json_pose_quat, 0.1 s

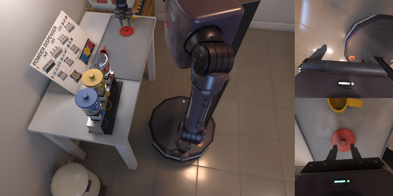R 264 -586 816, -1 0 -100, -93 36 1, 42. L 116 273 472, 0 0 -100, 0 -100 0, 110. Base. Camera 329 588 1807, -7 -50 -87, -97 23 -6
{"right": {"position": [0.264, -0.586, 0.816], "rotation": [0.002, 0.564, -0.826, -0.002], "gripper": 0.042}, "left": {"position": [0.116, 0.273, 0.472], "rotation": [0.001, -1.000, 0.000, 0.001], "gripper": 0.110}, "base": [0.000, 0.000, 0.000]}

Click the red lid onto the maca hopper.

{"right": {"position": [0.265, -0.587, 0.796], "rotation": [-0.002, 0.567, -0.824, -0.001]}, "left": {"rotation": [0.000, -1.000, 0.000, 0.001]}, "base": [0.000, 0.000, 0.001]}
